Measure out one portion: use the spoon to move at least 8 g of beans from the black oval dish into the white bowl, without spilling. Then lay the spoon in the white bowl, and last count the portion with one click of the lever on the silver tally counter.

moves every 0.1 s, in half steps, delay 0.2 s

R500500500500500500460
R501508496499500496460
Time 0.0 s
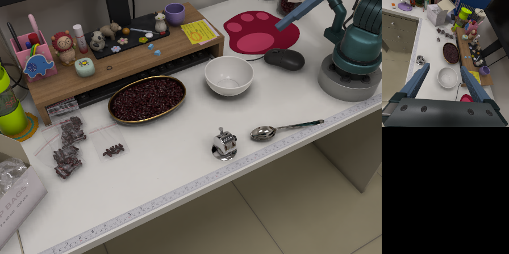C549 R535600413425565485463478590080

R504518488499500492460
R511542475500500481485
R518566460501500470500
R528588451501500460500
R537602446501502453500
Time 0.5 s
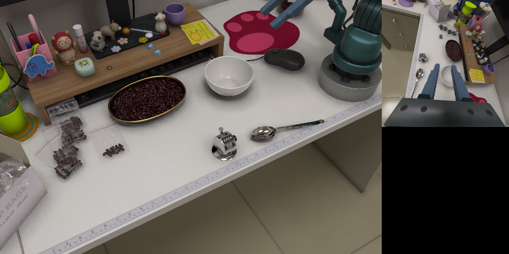C549 R536607409432572485461482590030

R544608447502504449500
R551610451502508449500
R559608457504512450500
R566606463507514451500
R570600470509516453500
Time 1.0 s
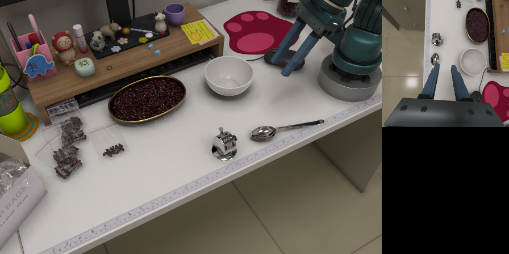C549 R546630398463592489461496592030

R571594478508516455500
R560576484509516463500
R544554492506512475500
R526530496504506486500
R512514498502502493500
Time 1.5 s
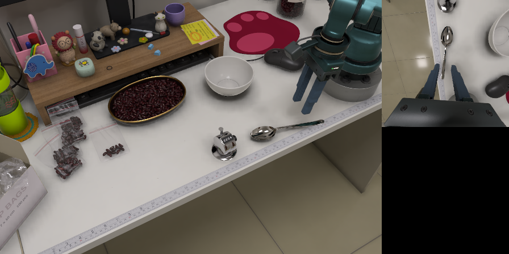C549 R560649393492600498472500596030

hold
hold
R500500500
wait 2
R501512502
R501526504
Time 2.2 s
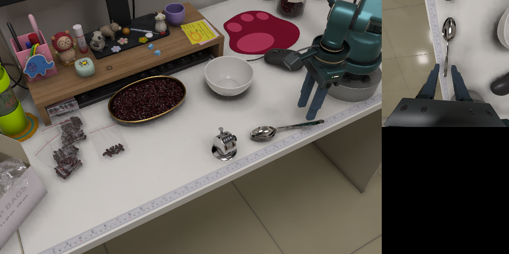C549 R561651392495600499473500596030

R502546506
R502558506
R502556506
R501546504
R501530502
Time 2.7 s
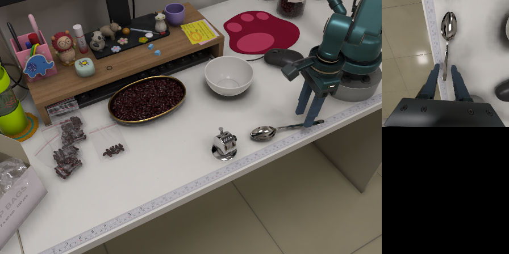C549 R562659393495600499473500596030

R500518500
hold
hold
hold
R500500500500502500470
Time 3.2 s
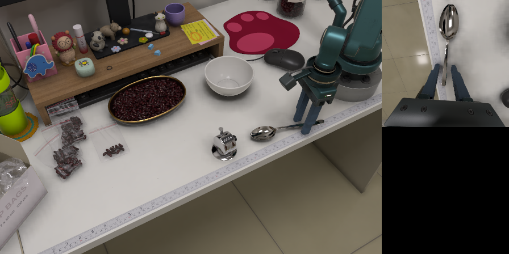C549 R562665394495600499473500596030

hold
hold
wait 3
R500492500500500500509
R500484500
R497470499
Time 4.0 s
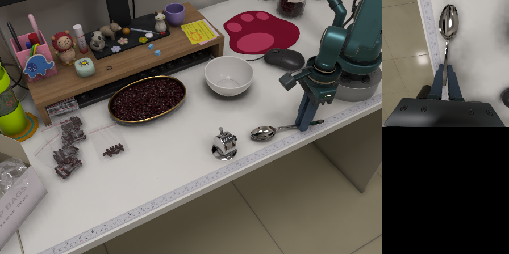C549 R562665394495600499474500596010

R497460499500500500509
R495454497
R493454498500500500509
R493462498
R496474499
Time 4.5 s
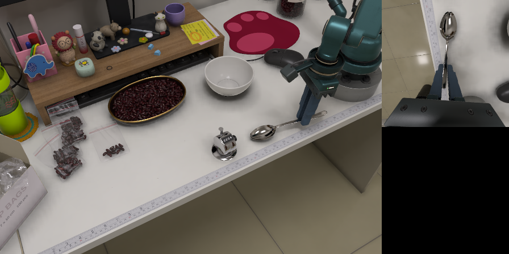C549 R561657393495600499474500597011

R497486499
hold
R500496500
hold
hold
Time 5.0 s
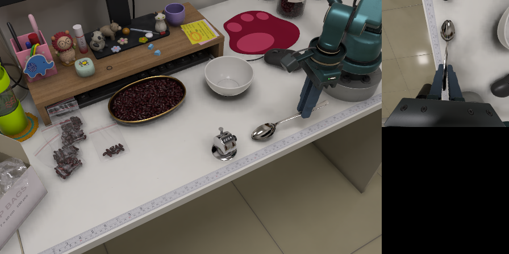C549 R560653393495600499474500596011

hold
R494486500498500501490
R485470501496504501500
R473440501494508502500
R462418500490512501500
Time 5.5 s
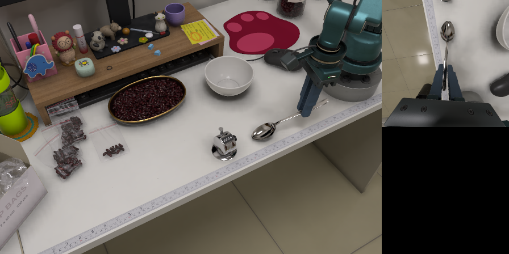C549 R559650393494600498474501597011

R447412499486518503500
R432422499480526504500
R414452495475534508500
R396482492468542511500
R383504491464550512500
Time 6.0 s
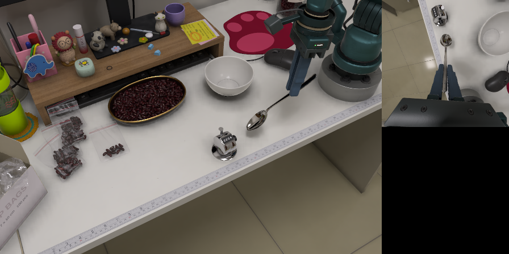C549 R547634393491599487490512599010

R374512489460554511500
R368514489460554513500
R363514489458554514500
R361512489458554514500
R361512489460554513500
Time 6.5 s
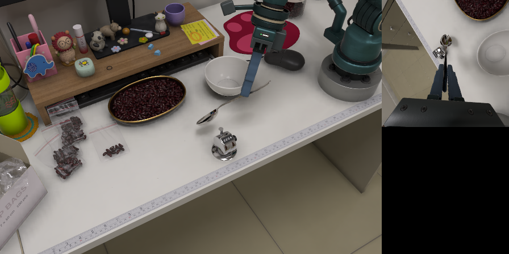C549 R520636391473590465525541588010

R369516493463548510500
R379520496469542508500
R394528499477532508500
R408536501483524506500
R418540502487518504500
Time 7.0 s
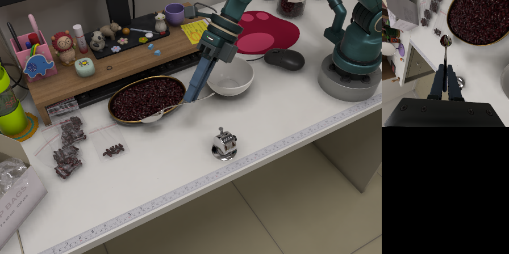C549 R491639390453577456547564561010

R425540504489514504500
R444532504492510503500
R463522502496508501500
R481512500
R489506499
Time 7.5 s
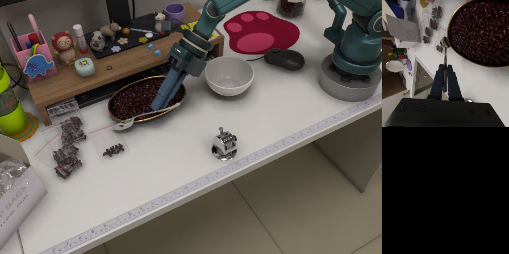C549 R477647391447572455551569551009

hold
hold
hold
hold
hold
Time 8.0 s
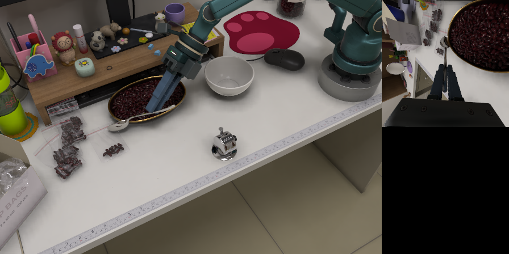C549 R475647391446572456551570550009

hold
R501502496495500497500
R499502492491498492500
R497504484483494487500
R497506478477490480500
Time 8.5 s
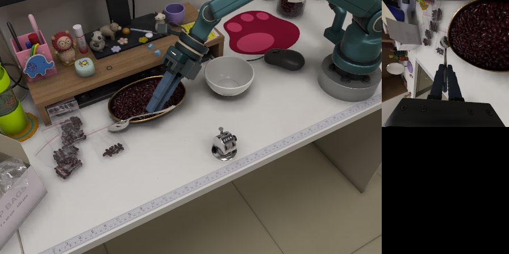C549 R475648390447571454552570549009

R497510478474490479500
R500514481477490482500
R504522492485494488500
R509530501
R514532510499500498500
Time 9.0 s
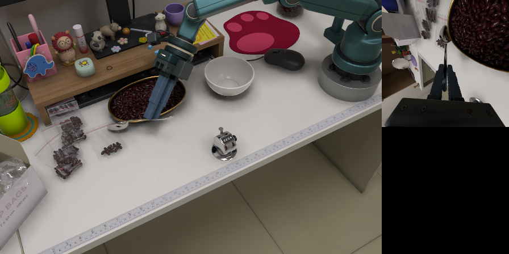C549 R475650386460568439558571541010

R518532515504500499500
R523524520508498497500
R525514523509496497500
R525506525509496497500
R518502517
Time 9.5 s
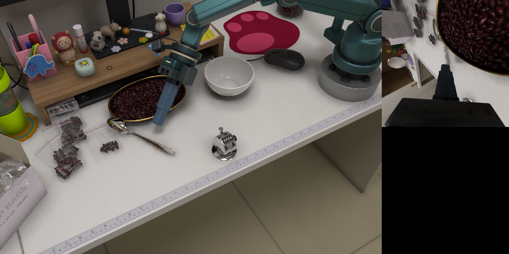C549 R479656389462570440558569544000

hold
hold
hold
R499500498504500501514
R498502494511500503500
